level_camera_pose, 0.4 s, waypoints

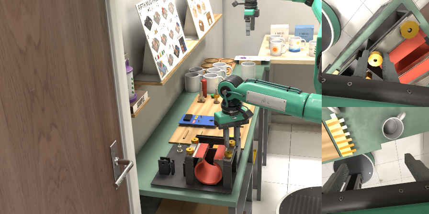R 452 542 2247, 0 100 0, 39 0 92, 110. L 200 705 1288, 0 100 1, -96 1 -29, 25. Base. Camera 849, -3 39 92, 100 7 0
R613635812500600500539500592110 L550676572500600501404501471025 B500500500

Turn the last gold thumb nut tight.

L550676572501600501401501512000
